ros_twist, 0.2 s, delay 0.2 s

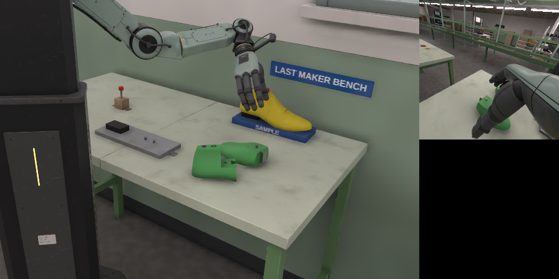R 36 -658 185, -33 -33 -89, -87 47 15, 115, tips 19 -13 148, 27 125 149, 5 126 150, -16 126 145. Base. Camera -1195 -228 650, 88 -19 -43, -19 -98 5

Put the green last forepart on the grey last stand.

twist: {linear: {x: -0.090, y: 0.106, z: -0.182}, angular: {x: -0.23, y: -0.38, z: -0.79}}
gripper: {position: 0.115}
thumb: {thumb_x: 0.000, thumb_y: 0.000, thumb_z: 0.000}
index: {index_x: 0.000, index_y: 0.000, index_z: 0.000}
middle: {middle_x: 0.000, middle_y: 0.000, middle_z: 0.000}
ring: {ring_x: 0.000, ring_y: 0.000, ring_z: 0.000}
cmd_vel: {linear: {x: 0.000, y: 0.000}, angular: {z: 0.00}}
